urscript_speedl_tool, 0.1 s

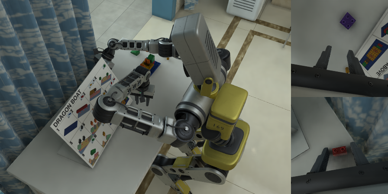R -286 1256 1120, -54 67 -51, -69 0 73, 53. L -21 1193 891, 0 100 0, -98 0 21, 40. Base. Camera 1274, 0 79 61, 100 0 0

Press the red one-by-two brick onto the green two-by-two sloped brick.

speedl(in_tool([0.000, 0.000, 0.000, 0.00, 0.00, 0.00]), a=5) # right
rq_move(225) # right
speedl(in_tool([0.000, 0.000, 0.000, 0.00, 0.00, 0.00]), a=5) # left
rq_move(163) # left
set_base([0.000, 0.000, 0.00])
